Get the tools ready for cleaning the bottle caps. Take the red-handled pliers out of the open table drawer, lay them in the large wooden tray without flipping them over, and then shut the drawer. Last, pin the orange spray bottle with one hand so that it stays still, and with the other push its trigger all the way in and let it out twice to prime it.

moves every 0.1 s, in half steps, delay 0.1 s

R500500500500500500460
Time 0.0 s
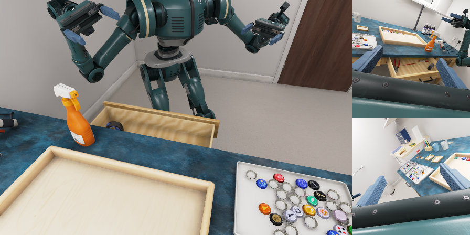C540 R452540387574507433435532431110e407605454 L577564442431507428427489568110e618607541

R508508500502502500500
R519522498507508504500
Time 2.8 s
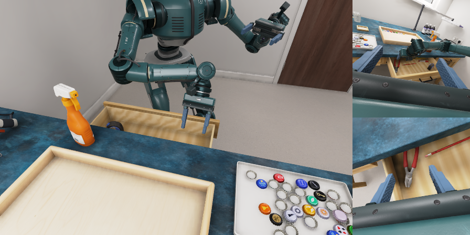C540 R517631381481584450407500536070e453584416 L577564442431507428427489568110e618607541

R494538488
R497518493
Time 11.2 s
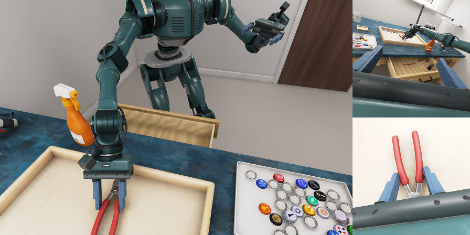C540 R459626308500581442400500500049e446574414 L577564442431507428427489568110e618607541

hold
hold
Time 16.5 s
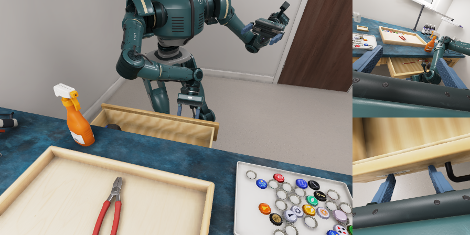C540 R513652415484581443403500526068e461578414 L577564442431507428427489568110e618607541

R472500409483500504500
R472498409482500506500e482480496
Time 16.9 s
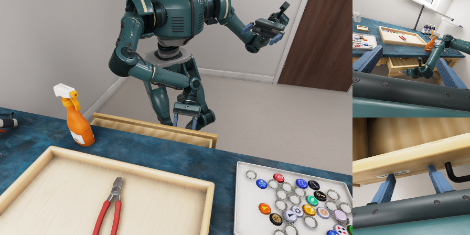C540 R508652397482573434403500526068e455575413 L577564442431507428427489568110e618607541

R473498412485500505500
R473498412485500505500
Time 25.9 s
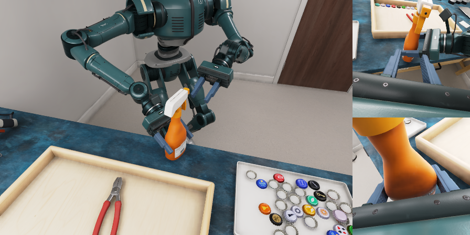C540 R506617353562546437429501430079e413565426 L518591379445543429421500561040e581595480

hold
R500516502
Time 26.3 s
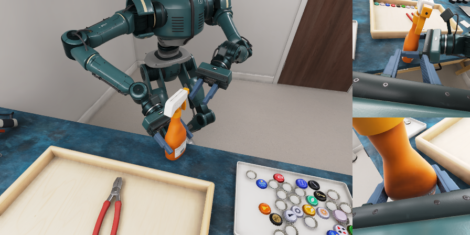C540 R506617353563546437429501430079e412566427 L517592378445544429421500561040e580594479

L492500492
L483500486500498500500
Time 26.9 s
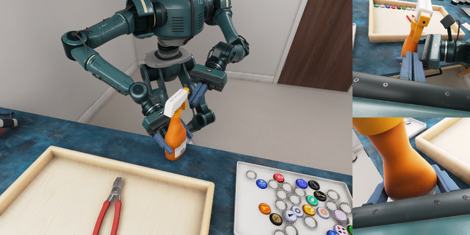C540 R506617353563546437429501430079e412566427 L511591373447544428419500559000e575591477

L478498479500496500500
L482500481500496500500
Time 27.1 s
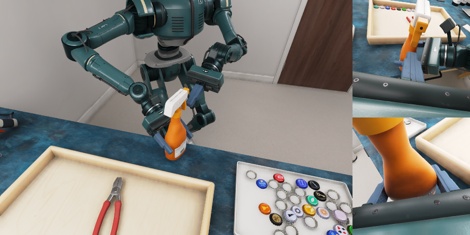C540 R506617353563546437429501430079e412567427 L509591371448544427419500558000e571589475

R500516502499500504500 L484500482e486478489
R501516504497500505500 L486500478e489472487
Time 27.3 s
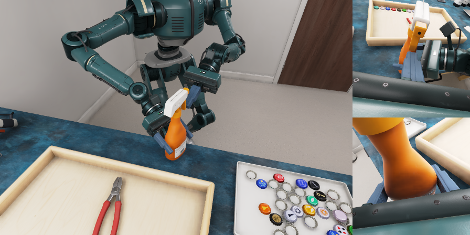C540 R506617353563546437429501430079e412567427 L507591369449544426418500557000e569588474

R501516504497500505500 L487500476
R503516505496500507500e502518502 L483500478
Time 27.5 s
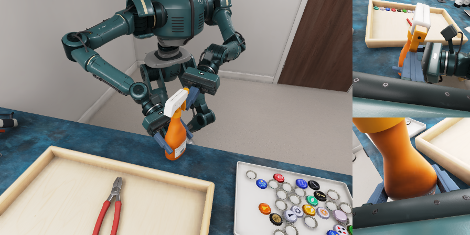C540 R506617353562545436429500430079e412568427 L506591367449544426418500557000e568585472

R503516507e502520502 L482496481
R503516507496498507500e502516502 L485494484e483478492
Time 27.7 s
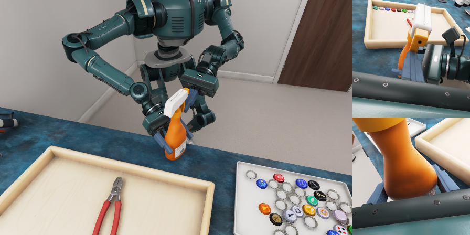C540 R506617353562545436428499430080e412568427 L505592365449545426418500557000e565583471

R503514507496498507500 L488494489
hold
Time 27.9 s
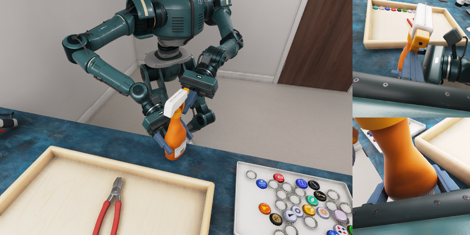C540 R506617353562545436428499430080e412570428 L504592363450546427418500557000e564580471

R504514509 L491490496
hold
L492490498
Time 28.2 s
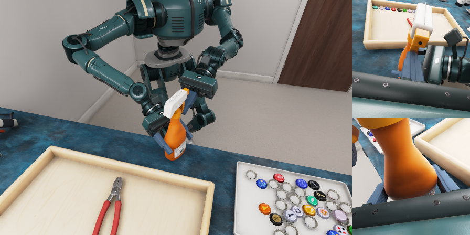C540 R506617353562545436428499430080e412570428 L504592363450546427418500557000e564580471

L497490503
R504516509499498506500 L504490511
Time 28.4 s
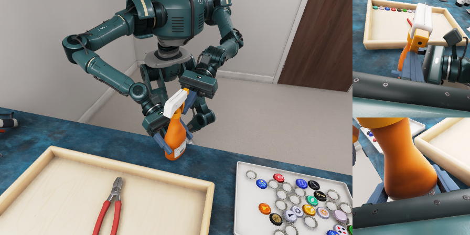C540 R506617353562545436428498430080e412570428 L504592364450546427418500557000e564580471

R503514507502498502500 L511492517
R501514504504498501500e502510500 L512494521
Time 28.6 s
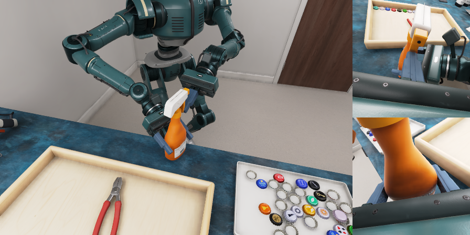C540 R506617353562545436429498430080e412570428 L505591366449545426418500557000e567582472

R501516504504500501500e502510500 L512498519
R501516504506500501500 L511500515
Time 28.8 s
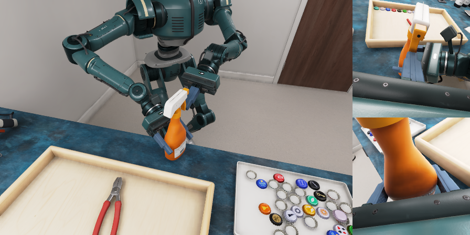C540 R506617353562545436429498430080e412570428 L506591368449544426418500557000e569583472

L508502510
L503504503
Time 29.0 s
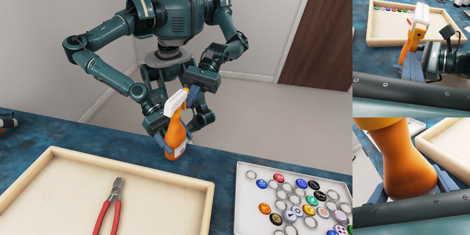C540 R506618353562546436429499430080e412571428 L507591369449544426418500557000e571584473

R502512502502500500500 L494502490
R501512504500500502500 L486500482
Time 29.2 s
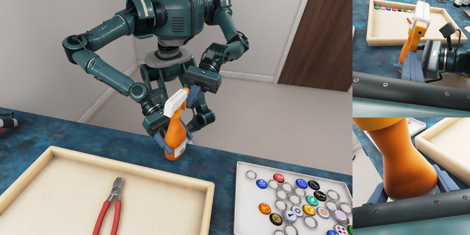C540 R506618353562546436429499430080e412570428 L508591369449544426418500557000e572585473

R503512505 L483500478
R503512505497500503500 L485500478
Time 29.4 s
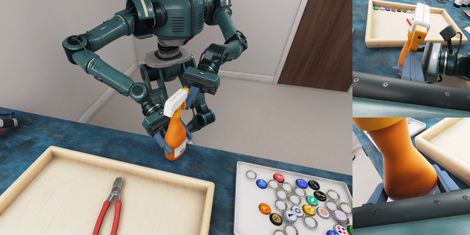C540 R506618353562546436429499430080e412570428 L506591367449544426418500557000e570584472

R505512507497500505500e502516502 L483498478
R505512507496498507500e502516502 L484496482
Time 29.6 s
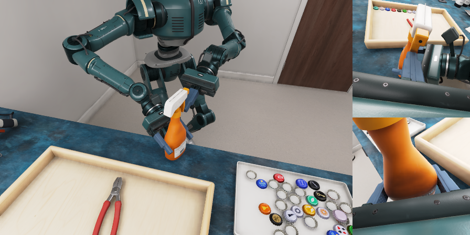C540 R506617353562545436428499430080e412571428 L505592365449545426418500557000e567582471

L488494489
hold
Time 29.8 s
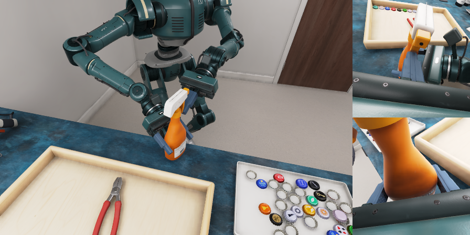C540 R506618353562546436428499430080e411572428 L504592364449546427418500557000e564581471

hold
hold
R504512509497498505500 L498488502
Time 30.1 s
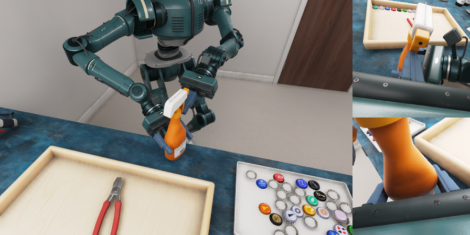C540 R506618353562546436428499430080e411572428 L504592364450546427418500557000e564580471

R505512507 L504488509
R503512507499500504500 L511492517
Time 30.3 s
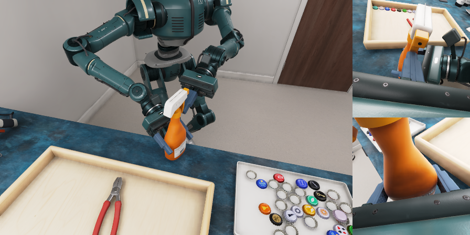C540 R506618353562545436429498430080e411572428 L504592364449545427418500557000e565580471

R501512504504500501500 L513494524
L517498526
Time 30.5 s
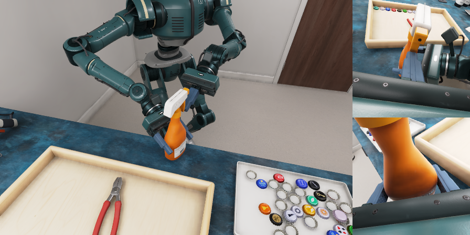C540 R506618353562545436428498430080e411572428 L506591366449545426418500557000e567582472

R501514504504500501500 L520498529
L529496535
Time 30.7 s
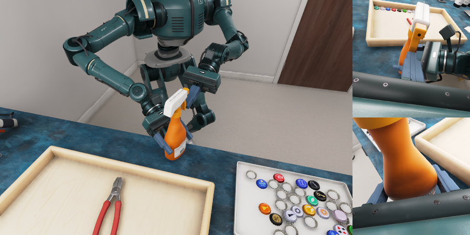C540 R506618353562546436429498430080e411572428 L508591370449544426418500557000e571584473

R500510502 L533490543
R495494503504500499500 L534484547
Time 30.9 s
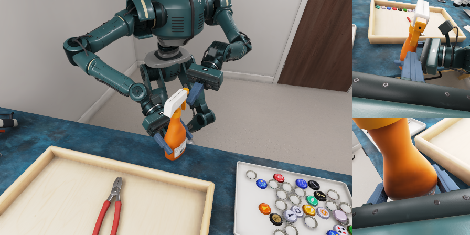C540 R506618353562546436429498430080e411572428 L511590374449544426418500557000e576587475

R487476505 L533480544
R474462504504506501500 L526482537
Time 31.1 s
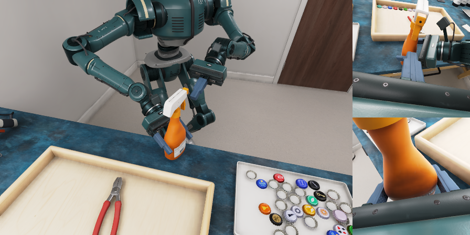C540 R505617353562547437429500430080e411572429 L514589379449544426418500557000e581589477

R464462506504514501500 L518484529
R447474506505526503500 L511492517
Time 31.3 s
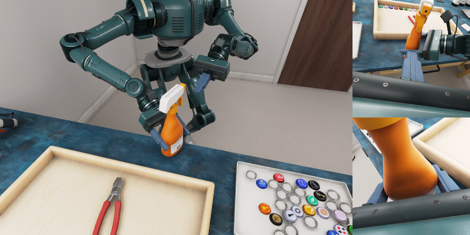C540 R502613354560548436427500432080e409569430 L517587382449544426418500557000e585590479

R435482508507532504500 L505498505
R430484511507536504500
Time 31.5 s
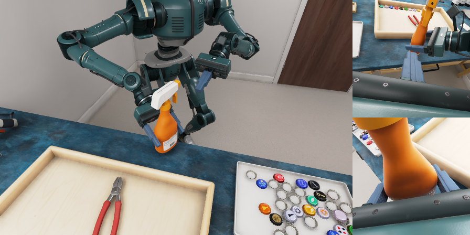C540 R496611354552550431420501440080e406568432 L518586384449544426418500557000e587590480

R426484512507538504500
R426488512507538504500
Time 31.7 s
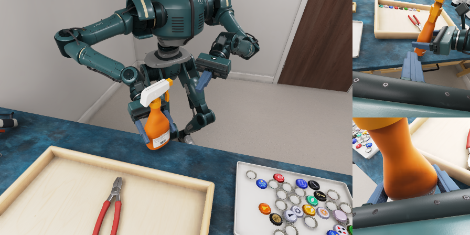C540 R487609356539554425411501454080e402566436 L517586383449544426418500557000e587590480

R424488511505538503500
R426492512503538503500
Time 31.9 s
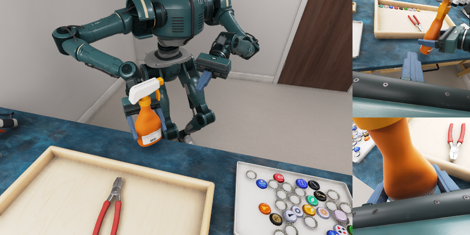C540 R481609356531556423407501463080e401565437 L517586383449544426418500557000e587590480

R424492511503540503500
R421496513502540500500
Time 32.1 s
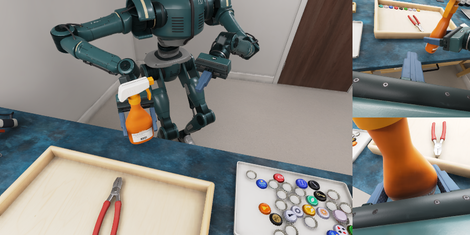C540 R473608357520557420403501477080e399564439 L517586383449544426418500557000e587590480

R423498513500540500500
R423498515500540502500
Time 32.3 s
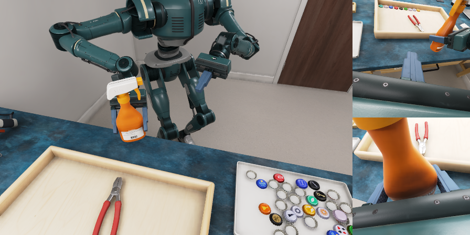C540 R465608358508557418400501491080e397563441 L517586383449544426418500557000e587590480

R423498515500540502500
R423498515500540500500
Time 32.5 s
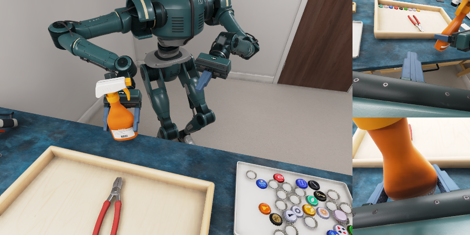C540 R457608360496557418400500505080e396562443 L517586383449544426418500557000e587590480

R423500515498540500500
R425502516495540503500
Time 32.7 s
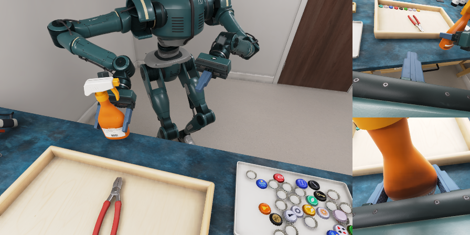C540 R449608361484557420402501520080e395561444 L517586383449544426418500557000e587590480

R424504518495540505500
R426506518493538505500
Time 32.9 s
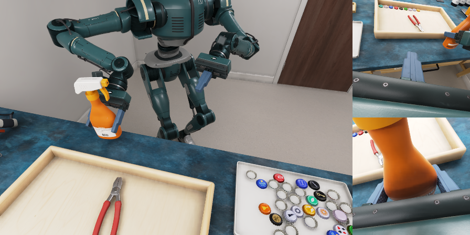C540 R439609363469555422407500537080e394560445 L517586383449544426418500557000e587590480

R427508516493538505500
R429510516493538505500
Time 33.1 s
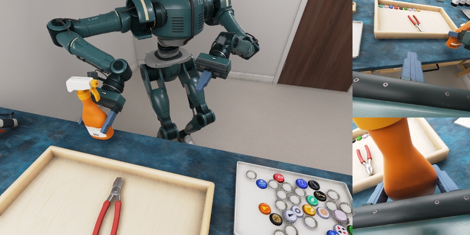C540 R433610364461553425411500546080e394560446 L517586383449544426418500557000e587590480

R430510517493536505500
R439510517493530505500
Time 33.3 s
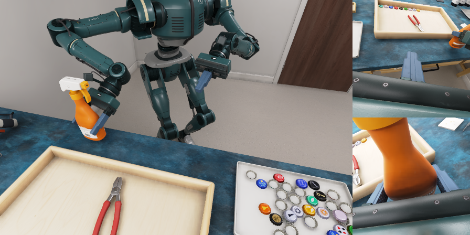C540 R425611365450551430418500558080e394561446 L517586383449544426418500557000e587590480

R452512514495522505500
R467518509497514503500
